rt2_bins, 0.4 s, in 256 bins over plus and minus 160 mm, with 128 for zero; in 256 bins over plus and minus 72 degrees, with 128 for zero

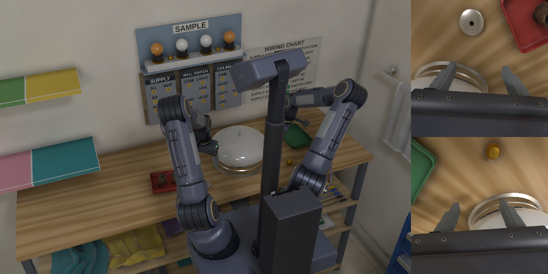R 471 -316 953, 13 16 -98, -76 65 0, 69. L 458 32 949, 11 -13 -99, 72 69 -1, 80. Base. Camera -819 460 2042, 77 -26 -58, -34 -94 -3

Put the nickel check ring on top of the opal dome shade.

0 89 111 119 117 138 56 158 87 145 120 139 139 194 111 128 128 128
